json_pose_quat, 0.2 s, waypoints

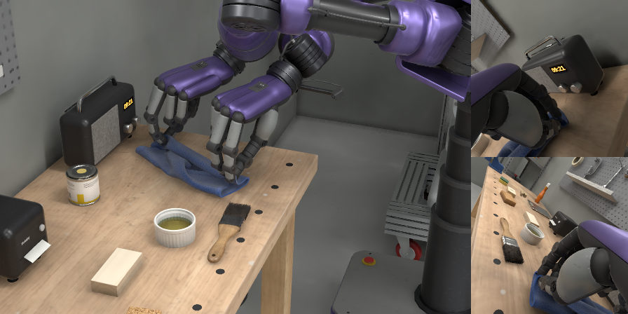R 525 544 51, 18 33 -93, 47 80 37, 0, tips 30 76 214, 42 99 219, 9 92 216, -18 75 98, -39 74 89. L 760 418 43, 22 26 -94, -60 -73 -34, 0, tips 29 -75 214, 42 -99 219, 11 -96 218, -18 -75 98, -39 -73 89. Camera -31 2022 940, 31 -82 -48, -94 -35 0
{"right": {"position": [0.525, 0.544, 0.051], "rotation": [0.046, 0.256, 0.948, 0.185], "gripper": 0.000, "thumb": [0.030, 0.076, 0.214], "index": [0.042, 0.099, 0.219], "middle": [0.009, 0.092, 0.216], "ring": [-0.018, 0.075, 0.098], "little": [-0.039, 0.074, 0.089]}, "left": {"position": [0.760, 0.418, 0.043], "rotation": [0.162, -0.927, 0.333, -0.060], "gripper": 0.000, "thumb": [0.029, -0.075, 0.214], "index": [0.042, -0.099, 0.219], "middle": [0.011, -0.096, 0.218], "ring": [-0.018, -0.075, 0.098], "little": [-0.039, -0.073, 0.089]}}

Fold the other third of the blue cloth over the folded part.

{"right": {"position": [0.525, 0.544, 0.052], "thumb": [0.031, 0.110, 0.198], "index": [0.037, 0.077, 0.210], "middle": [0.009, 0.079, 0.209], "ring": [-0.017, 0.075, 0.097], "little": [-0.037, 0.072, 0.090]}, "left": {"position": [0.763, 0.424, 0.053], "rotation": [0.166, -0.925, 0.336, -0.063], "thumb": [0.031, -0.110, 0.199], "index": [0.038, -0.078, 0.211], "middle": [0.010, -0.080, 0.209], "little": [-0.037, -0.072, 0.090]}}
